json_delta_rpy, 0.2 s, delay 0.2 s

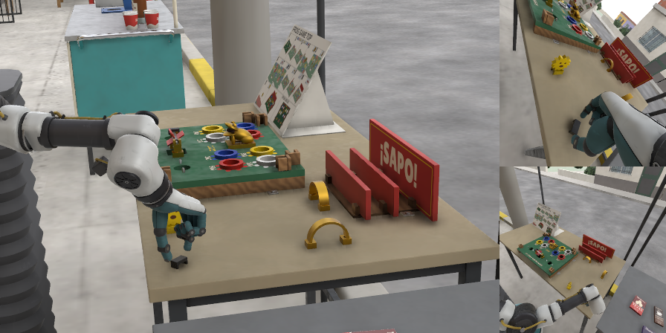R 457 -516 35, 0 0 -100, 75 66 0, 22, tips 15 21 124, 16 73 125, 6 44 74, -10 40 66, -21 39 59. Base. Camera 383 -1776 600, 16 94 -31, 98 -18 -4

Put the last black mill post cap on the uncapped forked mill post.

{"arm": {"position": {"x": 0.3, "y": -0.5, "z": -0.6}, "grip": 0.12, "thumb": {"thumb_x": 0.1, "thumb_y": 2.6, "thumb_z": 0.0}, "index": {"index_x": 0.1, "index_y": -3.6, "index_z": 0.1}}}
